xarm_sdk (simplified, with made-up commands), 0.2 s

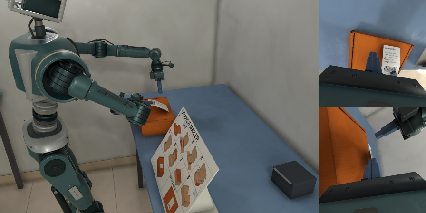R 500 44 918, 95 20 -24, 26 -5 96, 0. L 602 118 934, 2 -19 -98, -32 -93 18, 0. Base. Camera -100 -1235 1649, 40 78 -47, 88 -47 -2
right.set_servo_cartesian([499.8, 43.5, 917.8, 104.2, -5.7, 100.2])
right.set_gripper_position(1)
left.set_servo_cartesian([602.0, 118.4, 934.1, 169.7, -4.4, -18.4])
left.set_gripper_position(0)
base.move(0.0, 0.0, 0.0)

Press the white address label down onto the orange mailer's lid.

right.set_servo_cartesian([493.8, 45.5, 901.5, 104.2, -5.8, 100.2])
right.set_gripper_position(0)
left.set_servo_cartesian([593.2, 93.7, 924.3, 169.7, -4.4, -18.5])
